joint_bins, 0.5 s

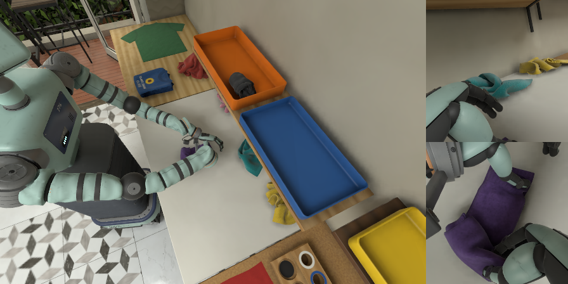R joints 69 14 -44 36 113 -115 66, 507 -52 818, -84 18 -51, 53 18 -82, 4, tips 13 32 104, 18 49 105, 3 48 104. L joints 42 7 -25 62 18 -28 56, 655 3 803, 33 -56 -76, -93 -9 -34, 44, tips 13 -11 104, 18 -67 106, 3 -68 106. Torso joints 244. Base. Camera 586 -464 1696, 6 50 -86, 100 -10 1

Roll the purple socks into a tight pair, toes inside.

127 129 128 130 128 128 129 0 128 128 128 128 128 128 128 128 128 118 133 132 163 136 100 133 143 130 128 128 128 127 128 128 127 128 128 128 128 128
